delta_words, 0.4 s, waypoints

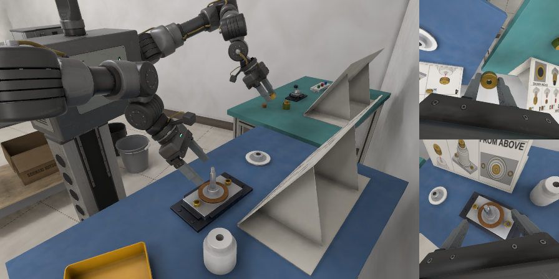R -34 400 538, 61 79 -7, -11 0 -99, 94. L 222 343 918, 59 79 -14, 51 -23 83, 35. Base. Camera 510, -1 50 87, 100 3 0

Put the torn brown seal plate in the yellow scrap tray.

R right 3 down 9 tipaway 0 L left 1 up 1 tipaway 0 close 35 B500500500
